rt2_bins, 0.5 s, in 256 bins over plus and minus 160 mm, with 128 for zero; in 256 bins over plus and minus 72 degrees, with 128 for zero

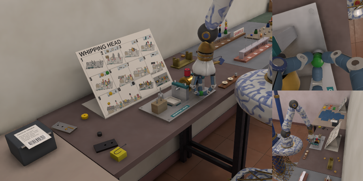R 325 174 35, 11 0 -99, -70 71 -7, 17, tips 0 -17 146, 14 8 146, -15 8 146. Base. Camera -257 1056 581, 66 -60 -45, -70 -71 -9

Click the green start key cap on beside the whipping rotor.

0 128 128 123 128 128 128 253 128 142 119 112 119 115 144 119 115 128 128 128
